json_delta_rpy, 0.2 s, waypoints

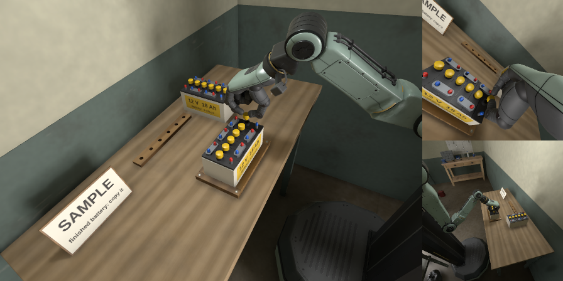R 456 94 121, 0 -8 -100, 100 -2 0, 5, tips 22 38 129, 24 70 131, 8 54 76, -14 52 68. Base. Camera 239 571 539, 42 -58 -70, -85 -52 -9

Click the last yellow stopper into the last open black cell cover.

{"arm": {"position": {"x": -1.4, "y": 1.2, "z": -4.1}, "rotation": {"roll": -0.2, "pitch": 0.0, "yaw": 0.5}, "grip": 0.00, "thumb": {"thumb_x": 0.3, "thumb_y": 6.4, "thumb_z": -2.9}, "index": {"index_x": 0.9, "index_y": -6.3, "index_z": -3.3}, "middle": {"middle_x": 0.0, "middle_y": -0.4, "middle_z": 0.2}, "ring": {"ring_x": 0.0, "ring_y": 0.1, "ring_z": 0.0}}, "base": {"forward": -0.3, "left": 0.0, "turn_left": 0.0}}
